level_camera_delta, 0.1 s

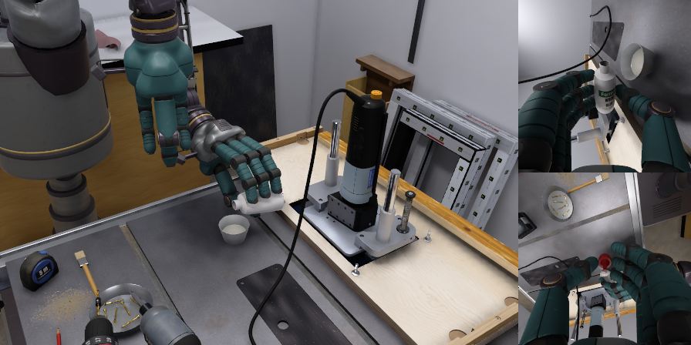R -183 543 893, 0 100 -1, -23 1 97, 28, tips 0 -29 232, 37 25 234, 0 27 235, -37 25 234. L 0 722 957, 58 34 -74, -30 93 20, 42, tips 0 37 231, 37 -31 234, 0 -34 235, -37 -32 235. Camera 809, 0 56 83, 100 -1 0

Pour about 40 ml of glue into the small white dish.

R500500500500500500496t500501500i500500500m500497499r500500500 L500499500500500500485t500480493i500510497m500511497r500511497
